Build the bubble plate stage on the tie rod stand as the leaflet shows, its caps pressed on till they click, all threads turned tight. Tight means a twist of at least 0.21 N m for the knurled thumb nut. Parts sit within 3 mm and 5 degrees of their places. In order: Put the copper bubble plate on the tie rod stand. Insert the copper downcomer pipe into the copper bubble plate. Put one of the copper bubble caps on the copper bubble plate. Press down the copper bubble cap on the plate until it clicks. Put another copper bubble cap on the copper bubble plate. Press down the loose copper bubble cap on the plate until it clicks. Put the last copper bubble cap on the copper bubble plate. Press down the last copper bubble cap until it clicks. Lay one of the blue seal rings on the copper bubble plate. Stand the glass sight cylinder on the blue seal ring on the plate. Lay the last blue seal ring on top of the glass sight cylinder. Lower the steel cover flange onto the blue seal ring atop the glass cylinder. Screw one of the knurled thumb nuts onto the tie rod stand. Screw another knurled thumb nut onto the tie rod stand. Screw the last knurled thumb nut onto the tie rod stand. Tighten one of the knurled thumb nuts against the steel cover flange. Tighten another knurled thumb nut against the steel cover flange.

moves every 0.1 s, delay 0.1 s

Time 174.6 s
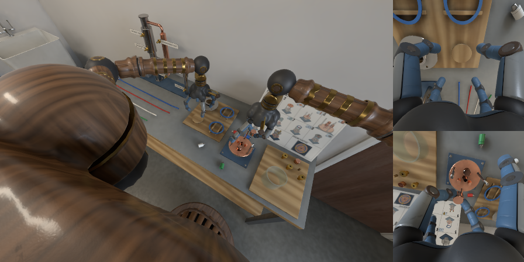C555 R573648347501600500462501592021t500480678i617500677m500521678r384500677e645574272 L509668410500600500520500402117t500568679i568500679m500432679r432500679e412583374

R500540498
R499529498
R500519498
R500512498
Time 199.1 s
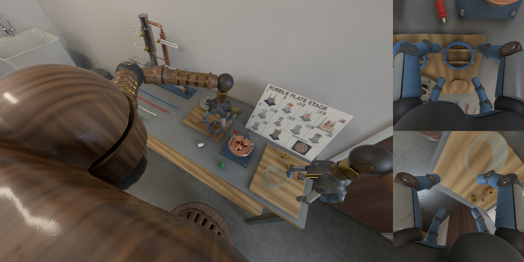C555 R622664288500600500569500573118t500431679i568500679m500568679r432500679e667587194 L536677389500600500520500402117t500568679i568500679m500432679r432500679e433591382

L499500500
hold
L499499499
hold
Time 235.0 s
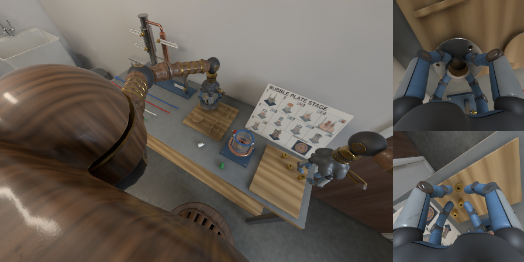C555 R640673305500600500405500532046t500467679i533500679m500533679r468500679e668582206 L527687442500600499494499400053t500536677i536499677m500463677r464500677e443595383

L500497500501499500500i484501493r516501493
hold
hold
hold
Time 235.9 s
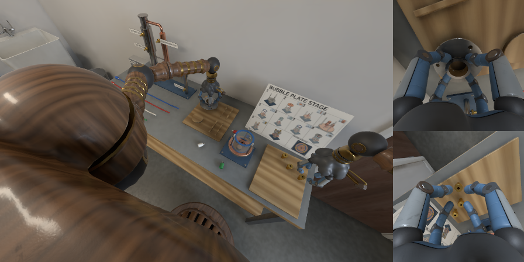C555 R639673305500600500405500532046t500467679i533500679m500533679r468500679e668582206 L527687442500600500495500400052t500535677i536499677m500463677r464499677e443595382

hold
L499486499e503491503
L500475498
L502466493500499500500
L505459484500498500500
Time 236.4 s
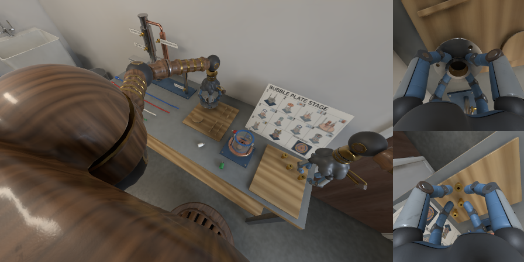C555 R639673305500600500405500532046t500467679i533500679m500533679r468500679e667582205 L527682442500600500495500400052t500536677i536500677m500463677r464500677e442592383

L513460469500497500500t500489495i484503493m500516493r516503493e497484503
L519466455500496500500e497486502
L521470447500496500500e500489502
L522469446500497500500e505490503
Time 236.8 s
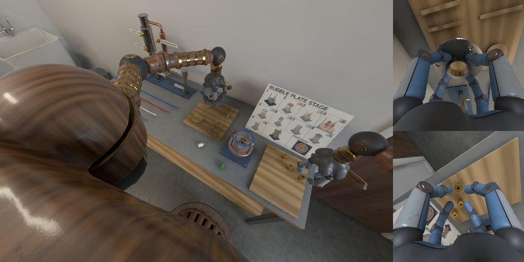C555 R639673305500600500405500532046t500467679i533500679m500533679r468500679e668582206 L533666427500600501501501400052t500536678i536500677m500464677r464500677e437584384

L523470445499497500500e508492503
L523471444499496500500e513492504
L522472444499496500500e517490505
L523473443499496500500e520492505
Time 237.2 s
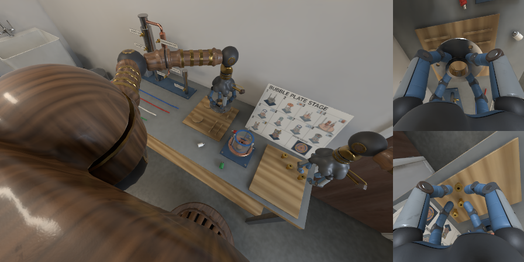C555 R639673305500600500405500532046t500467679i533500679m500533679r468500679e668582206 L543654403500600501506501400052t500536678i536500677m500464677r464500677e440579385

L523474443499497500500e525492505
L524475443499497500500e528493505
L524476442499496500500e530493505
L524478442499496500500i484503493r515503494e535494504
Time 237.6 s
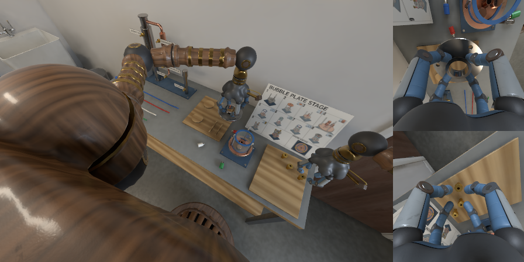C555 R639673305500600500405500532046t500467679i533500679m500533679r468500679e667582206 L553643378500600501512501401052t500536678i536500677m500464677r464501677e450576387

L523479444499497500500e537494503
L522482446499497500500e537495502
L517488455499497500500e534497500
L513494467499498500500e527500499
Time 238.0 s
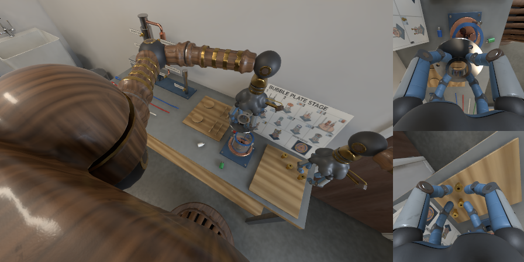C555 R639673305500600500405500532046t500467679i533500679m500533679r468500679e667582206 L562637357500600501517501401052t500536678i536501677m500464677r464501677e462574388

L506507482499498500500e514507499
L501517493e504512499
L499517499e500513499
L498511500e500509499
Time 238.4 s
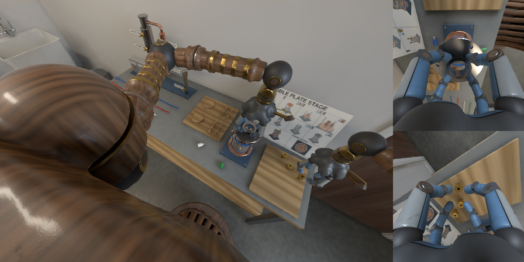C555 R639673305500600500405500532046t500467679i533500679m500533679r468500679e667582206 L565642348500600500520500402052t500537678i536501677m500464677r464501677e469577388

L498504500t500488496r515504494e499503500
hold
hold
hold
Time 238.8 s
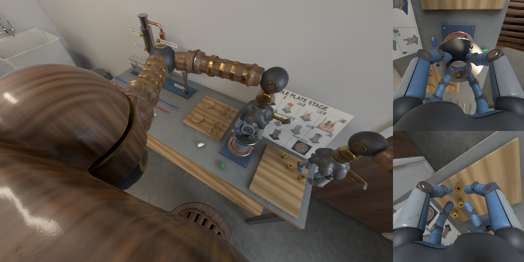C555 R639673305500600500405500532046t500467679i533500679m500533679r468500679e667582206 L565644348500600500520500402052t500537678i536501677m500465676r464502677e469578388

hold
hold
L499497499i485503493
L499498500
L498499500
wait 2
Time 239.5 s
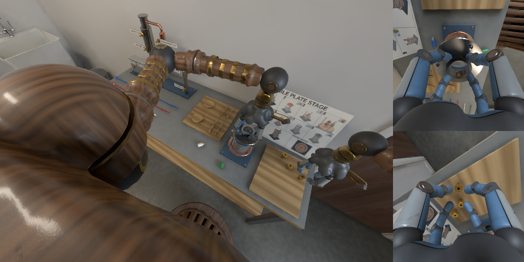C555 R639673305500600500405500532046t500467679i533500679m500533679r468500679e667582206 L565645348500600500520500402052t500537678i536501677m500465676r464502677e469578388

hold
L499500500499499500500
L499503500498499500500
L498505500
L498506499
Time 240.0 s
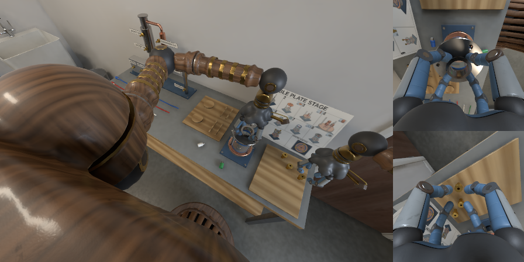C555 R639673305500600500405500532046t500467679i533500679m500533679r468500679e667582206 L565647348500600498520498402052t500537678i536501677m500465676r464502677e468580387

L499508499t500487494i485504493
L499510499
L499509499e501505499
L499506499e499503500
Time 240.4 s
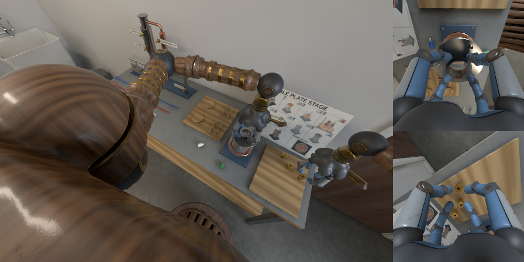C555 R639673305500600500405500532046t500467679i533500679m500533679r468500679e667582206 L565651348500600498520498402052t500537678i536502677m500465676r464502677e468583387

L499501499e500501500
hold
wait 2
L499500500t500493497i492502497m500507497r508502497
Lt500501500i499500500m500501500r501500500
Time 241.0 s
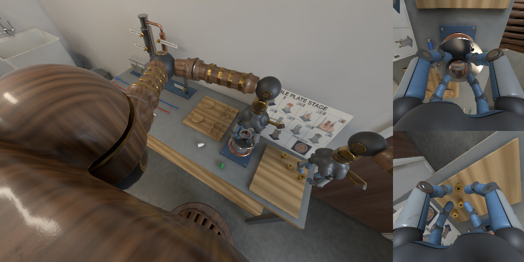C555 R639673305500600500405500532046t500467679i533500679m500533679r468500679e667582206 L565654348500600498520498402052t500537678i536502677m500465676r464502677e468584387

Li501500500m500499500r499500500
Lt500502500i502500500m500498500r498500500
Lt500502500i502500500m500498500r498500500
Lt500503500i503500500m500498500r497500500
Lt500508501i509499501m500491501r492499501
Lt500509501i511499502m500488502r490499501
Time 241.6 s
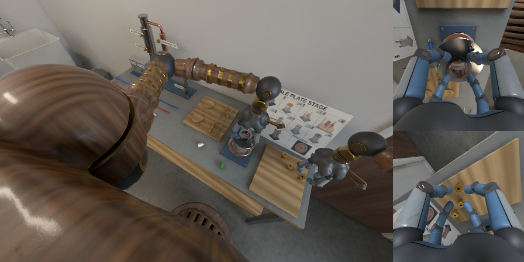C555 R639673305500600500405500532046t500467679i533500679m500533679r468500679e667582206 L565654348500600498520498402059t500541678i539502677m500462677r460502677e468584387

Lt500509501i512498502m500487502r489498501
Lt500504500i510499502m500489502r491498501
L499500499t500499500m500491502
L499498499m500493502
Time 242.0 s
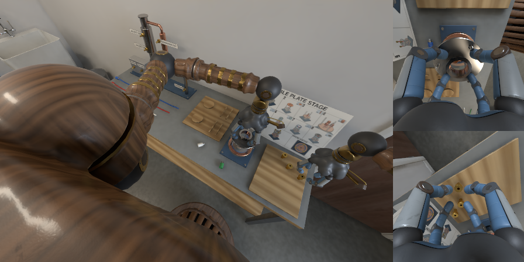C555 R639673305500600500405500532046t500467679i533500679m500533679r468500679e667582207 L565654348500600498520498402079t500550679i549500678m500451678r449500679e468584387

Li504499501r502500500
L499499499i499500500r504500500
Li496500500m500499501
Li495501500m500500501r503500500
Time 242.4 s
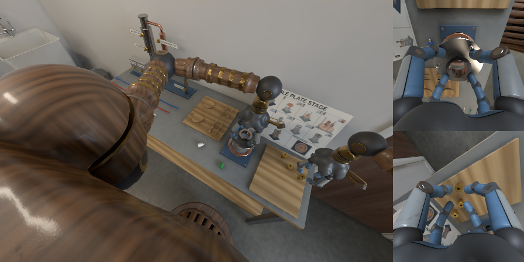C555 R639673305500600500405500532046t500467679i533500679m500533679r468500679e667582206 L565653348500600498520498402082t500548679i553500679m500446679r450500679e468584387

Lm500501500
L499494500t500504500i502500500m500497500r497500500
L499485500
L498474500m500501499e501486502
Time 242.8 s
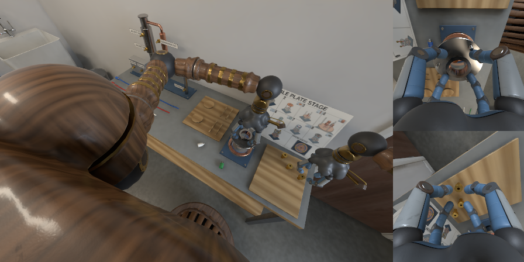C555 R639673305500600500405500532046t500467679i533500679m500533679r468500679e667582206 L565652348500600498520498402082t500549679i549500679m500446680r452500679e468583387

L496466501m500503499e498481503
L487469507e487483503
L473481516m500502500e470491502
L460491526500499500500e455498499
